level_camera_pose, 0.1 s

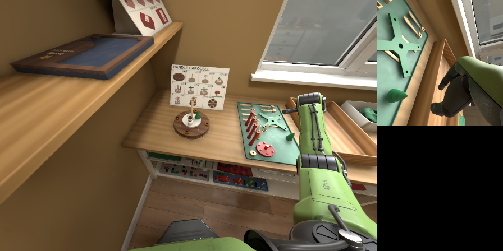R 622 481 474, 50 83 -24, 43 0 90, 18, tips 15 24 125, 15 70 126, 6 43 74, -10 40 66. Base. Camera 642, 0 73 68, 100 0 0
R656620368550583476543500590018t500500500i500500500m500500500r500500500 B500500500

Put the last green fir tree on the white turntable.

R655629368551583477541500591018
